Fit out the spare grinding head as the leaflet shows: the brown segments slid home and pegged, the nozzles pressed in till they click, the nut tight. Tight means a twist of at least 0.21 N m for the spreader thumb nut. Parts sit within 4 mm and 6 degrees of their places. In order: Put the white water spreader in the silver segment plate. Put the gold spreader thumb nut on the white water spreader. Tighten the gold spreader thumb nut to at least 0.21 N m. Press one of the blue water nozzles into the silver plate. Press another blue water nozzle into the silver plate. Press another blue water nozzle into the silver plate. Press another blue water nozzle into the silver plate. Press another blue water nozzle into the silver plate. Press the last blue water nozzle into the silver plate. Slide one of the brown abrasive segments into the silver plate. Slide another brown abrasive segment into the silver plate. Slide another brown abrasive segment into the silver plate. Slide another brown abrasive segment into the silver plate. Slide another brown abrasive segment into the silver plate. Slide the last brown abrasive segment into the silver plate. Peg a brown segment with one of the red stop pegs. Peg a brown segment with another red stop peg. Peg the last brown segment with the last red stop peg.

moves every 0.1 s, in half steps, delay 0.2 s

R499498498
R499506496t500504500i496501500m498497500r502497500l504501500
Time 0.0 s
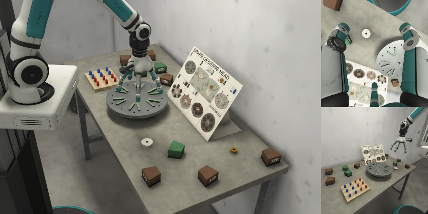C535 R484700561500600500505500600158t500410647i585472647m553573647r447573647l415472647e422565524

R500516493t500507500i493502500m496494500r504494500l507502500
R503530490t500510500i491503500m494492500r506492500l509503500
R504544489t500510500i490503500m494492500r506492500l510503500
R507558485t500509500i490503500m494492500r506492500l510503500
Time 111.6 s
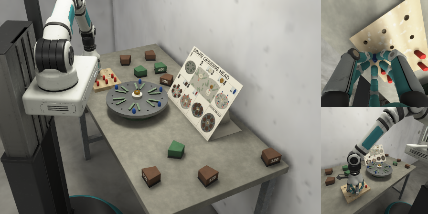C535 R411759684500600499552499415024t500480646i519494646m511516646r488516647l481494646e411623612

hold
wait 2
R503498498
hold
hold
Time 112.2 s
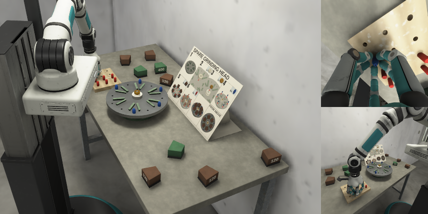C535 R411760684500600500552500415024t500480646i519494646m511516646r488516647l481494646e411624612

hold
Rt500502500i498500500m498497500r502498500l503501500
Rt500504500i496501500m497496500r503496500l504501500
Rl504501500
Rt500504500i496501500m497496500r503496500l505502500
Rt500504500i496501500m497496500r503496500l505502500
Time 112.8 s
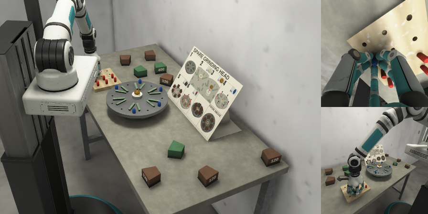C535 R411760684500600500552500415018t500483646i516495646m510513647r490514647l484495647e411624612

Rt500504500i496501500m497496500r503496500l505502500
Rt500502499i497501498m497496498r503497498l504501498
Rt500507495i490503493m493490492r507491492l511504492
Rt500512492i483506488m489484487r511485487l518506487
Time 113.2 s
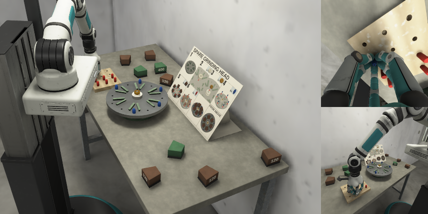C535 R411760684500600500552500415013t500485647i514495647m508512648r491511648l486496648e411623612

Rt500513492i482506488m488484486r512484487l519507487
R500482497r511485489l518506488
R500456497m489484488
R508434484
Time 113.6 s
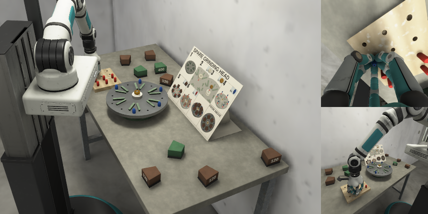C535 R411760684500600500552500415010t500486646i513496645m507510646r492510646l488496646e411624612

R519424461
R532434429
R548456400
R556476381
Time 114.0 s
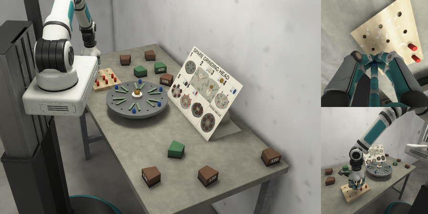C535 R413748680500600500552500415010t500486646i513496645m507510646r492510646l488496646e412612608

R557484376
R556486377
R556486377
R557486376
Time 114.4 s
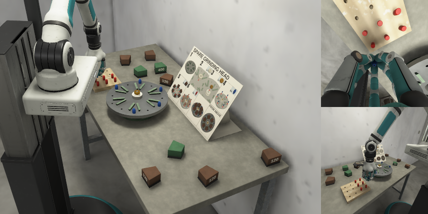C535 R424741656500600501552501415010t500486646i513496645m507510646r492510646l488496646e418595597

R557486376
R552488382
R548492393
R543494406
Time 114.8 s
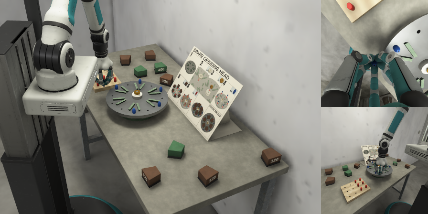C535 R436739630500600501552501415010t500486646i513496645m507510646r492510646l488496646e426584586

R535498422
R526502441
R517508460
R511508474
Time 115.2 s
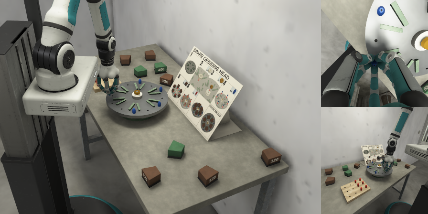C535 R445738609500600501552501415010t500486646i513496645m507510646r492510646l488496646e433578578

hold
hold
hold
hold
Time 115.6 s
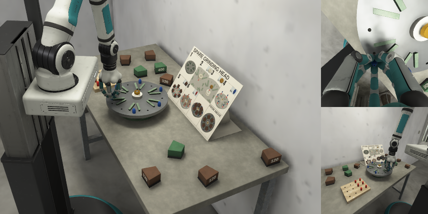C535 R448739603500600500552500415010t500486646i513496645m507510646r492510646l488496646e435579577

R499510498
R499520498
R500518497
R500512497
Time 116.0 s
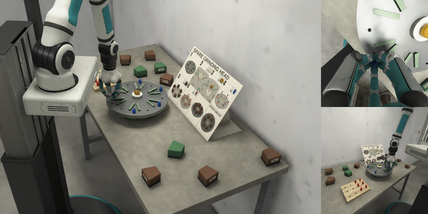C535 R448740603500600500552500415010t500486646i513496645m507510646r492510646l488496646e436579577

R499508498
R499508498
R499508498
R500506497
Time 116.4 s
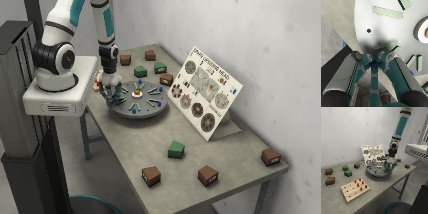C535 R448743603500600500552500415010t500486646i513496645m507510646r492510646l488496646e437582580

hold
Ri483505490
R499500498
hold
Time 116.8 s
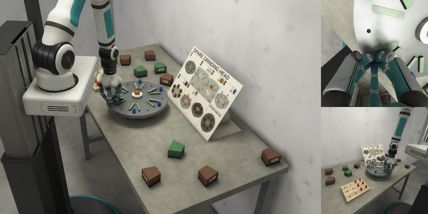C535 R448745603500600500552500415010t500486646i513496645m507510646r492510646l488496646e437583581

R499502498
R499506498
R502512499
R502514499
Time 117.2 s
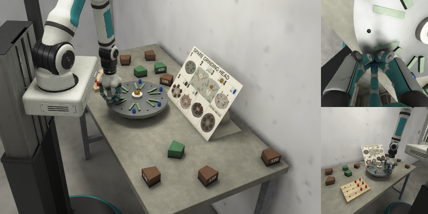C535 R448745603500600500552500415010t500486646i513496646m507510646r492510646l488496646e438583582

R499514498
R499514498
R500514497
hold
